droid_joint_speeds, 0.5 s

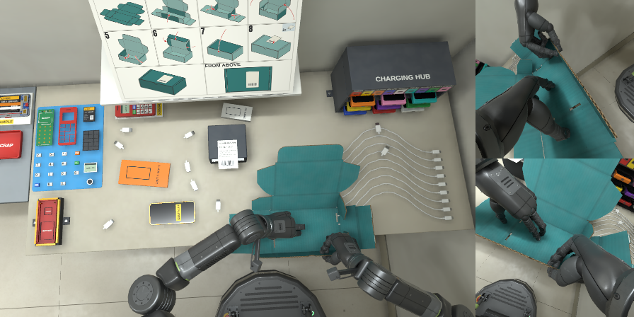R joints 33 44 -37 133 44 -92 67, 370 -133 866, -19 31 -93, 98 -2 -21, 0, tips 15 33 123, 21 46 124, 6 48 122, -10 40 63, -21 39 57. L joints 62 27 -68 95 82 -65 -33, 438 -9 835, 2 -2 -100, 1 100 -2, 96, tips 16 8 122, 24 -106 124, 6 -107 125, -10 -41 66, -22 -39 60. Torso joints 266. Base. Camera 421 124 1984, 22 -1 -98, -6 -100 0

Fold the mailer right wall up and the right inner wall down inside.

[0.03, -0.02, 0.00, -0.06, 0.01, 0.01, -0.03, 1.00, 0.000, 0.003, 0.000, -0.004, -0.006, -0.004, -0.001, -0.005, 0.000, 0.000, 0.002, -0.009, -0.001, 0.001, -0.005, 0.01, -0.02, 0.01, -0.06, 0.02, -0.01, -0.04, 0.12, 0.000, 0.000, 0.000, 0.000, 0.000, 0.000, 0.000, 0.000, 0.000, 0.000, 0.000, 0.000, 0.000, 0.000, 0.000, 0.000, 0.000, 0.000, 0.000]
